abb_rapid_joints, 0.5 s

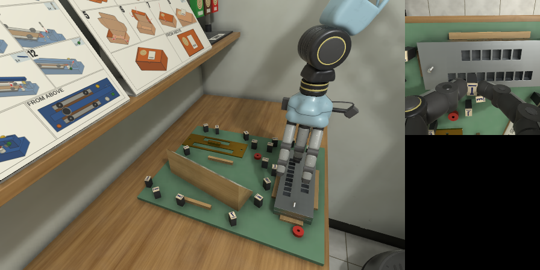R joints 12 40 20 113 -21 30 -63, 664 50 108, 0 4 -100, 8 100 4, 9, tips 0 -18 175, 30 105 171, 0 15 177, -30 105 171. Torso joints 626. Camera 696 589 511, 37 -74 -56, -91 -40 -8
MoveAbsJ [12.2,40.5,19.9,112.7,-21.4,29.9,-63.3], vmax, fine, tool0;
g_MoveTo 9.2;
Set_thumb [0.0,-17.9,175.5];
Set_index [30.3,105.1,171.5];
Set_middle [0.0,14.7,177.3];
Set_ring [-30.3,105.0,171.5];
Set_torso [626.3];

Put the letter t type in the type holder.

MoveAbsJ [10.4,39.0,20.6,116.5,-22.2,28.4,-63.0], vmax, fine, tool0;
g_MoveTo 0.0;
Set_thumb [0.0,-11.0,172.9];
Set_index [30.3,96.1,175.4];
Set_middle [0.0,5.0,173.5];
Set_ring [-30.3,96.0,175.4];
